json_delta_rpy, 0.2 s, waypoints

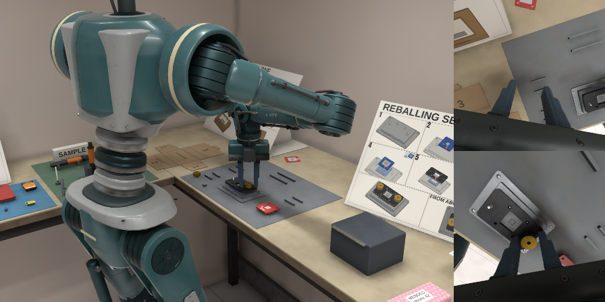R 350 -58 44, -2 -1 -100, 70 -71 -1, 30. L 502 115 115, 13 -13 -98, -69 -73 1, 40. Base. Camera -632 -934 638, 67 65 -35, 69 -72 -2

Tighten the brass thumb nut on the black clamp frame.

{"right": {"position": {"x": 0.8, "y": 0.6, "z": 0.6}, "rotation": {"roll": 0.6, "pitch": 0.1, "yaw": 26.5}}, "left": {"position": {"x": -0.1, "y": 0.0, "z": 0.2}}}
